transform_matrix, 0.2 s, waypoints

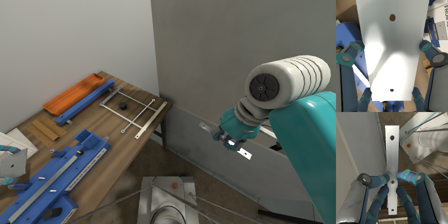R 281 -173 126, 0 -1 -100, -8 100 -1, 20, tips 0 -14 122, 19 0 123, 0 19 123, -16 0 123. L 181 462 119, 0 0 -100, 21 98 0, 112, tips 0 63 124, 62 0 124, 0 -63 123, -62 0 123. Base. Head 0 55. Camera 148 0 453, 57 0 -82, 0 -100 0
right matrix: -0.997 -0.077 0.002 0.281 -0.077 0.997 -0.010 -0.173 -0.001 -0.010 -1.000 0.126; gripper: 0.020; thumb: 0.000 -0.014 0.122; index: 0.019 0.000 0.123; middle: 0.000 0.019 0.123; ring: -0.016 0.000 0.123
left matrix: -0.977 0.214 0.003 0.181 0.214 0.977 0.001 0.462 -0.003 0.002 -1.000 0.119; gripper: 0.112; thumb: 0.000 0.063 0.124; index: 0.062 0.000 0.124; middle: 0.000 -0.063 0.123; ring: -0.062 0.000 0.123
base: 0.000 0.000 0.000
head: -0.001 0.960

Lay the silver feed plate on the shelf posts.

right matrix: -0.997 -0.077 0.002 0.281 -0.077 0.997 -0.010 -0.174 -0.001 -0.010 -1.000 0.127; gripper: 0.005; thumb: 0.000 -0.007 0.118; index: 0.006 0.000 0.117; middle: 0.000 0.006 0.117; ring: -0.004 0.000 0.116
left matrix: -0.999 -0.038 0.003 0.200 -0.038 0.999 0.002 0.450 -0.003 0.002 -1.000 0.109; gripper: 0.098; thumb: 0.000 0.054 0.125; index: 0.046 0.000 0.125; middle: 0.000 -0.046 0.125; ring: -0.045 0.000 0.125
